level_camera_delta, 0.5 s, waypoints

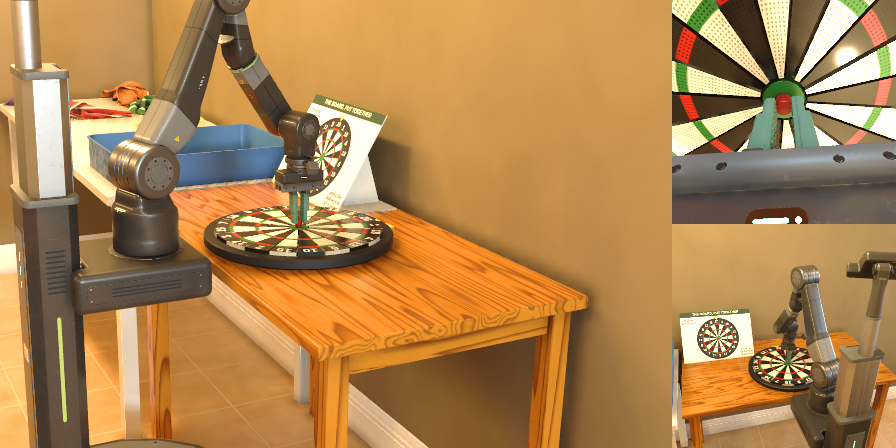R -78 641 2282, 0 100 0, -88 0 -47, 14. Base. Camera 700, 1 28 96, 100 -2 0

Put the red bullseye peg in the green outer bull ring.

R500511500500500499510 B500500500
